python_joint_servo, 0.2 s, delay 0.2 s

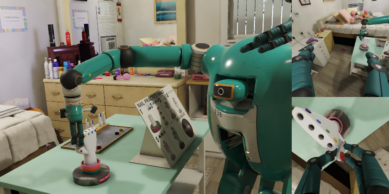R joints 92 58 -85 64 -85 83 128, 582 -334 171, -1 -9 -100, 21 97 -9, 0, tips 0 -12 145, 12 15 146, -12 -4 142. L joints 24 81 42 139 -79 68 -74, 355 230 510, 73 -57 -37, -65 -74 -15, 126, tips 0 75 145, 12 -74 147, -12 -74 147. Torso joints 476. Base. Camera 969 648 564, -57 -79 -23, -80 59 -5
right.servo_j([1.603, 1.006, -1.476, 1.126, -1.477, 1.456, 2.236])
right.gripper.move(0.000)
right.move_thumb(0.000, -0.012, 0.145)
right.move_index(0.012, 0.015, 0.146)
right.move_middle(-0.012, -0.004, 0.142)
left.servo_j([0.413, 1.421, 0.731, 2.423, -1.386, 1.185, -1.286])
left.gripper.move(0.126)
left.move_thumb(0.000, 0.075, 0.145)
left.move_index(0.012, -0.074, 0.147)
left.move_middle(-0.012, -0.074, 0.147)
torso.move(0.476)
base.move(0.000, 0.000, 0.000)

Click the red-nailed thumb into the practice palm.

right.servo_j([1.625, 1.014, -1.471, 1.129, -1.474, 1.481, 2.235])
right.gripper.move(0.011)
right.move_thumb(0.000, -0.018, 0.145)
right.move_index(0.012, 0.021, 0.147)
right.move_middle(-0.012, 0.007, 0.143)
left.servo_j([0.412, 1.419, 0.731, 2.424, -1.386, 1.185, -1.286])
